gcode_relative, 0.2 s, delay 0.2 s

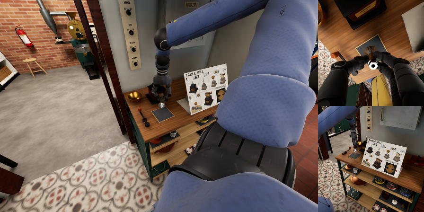R 520 -515 134, 1 0 -100, -78 -62 -1, 8, tips 0 -16 176, 15 15 178, -15 14 177. Base. Head -46 40. Camera 112 -69 577, 53 -55 -65, -72 -70 0

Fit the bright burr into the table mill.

G91 G1 X27.6 Y-16.0 Z34.2 A0.0 B0.0 C0.0 S0.0
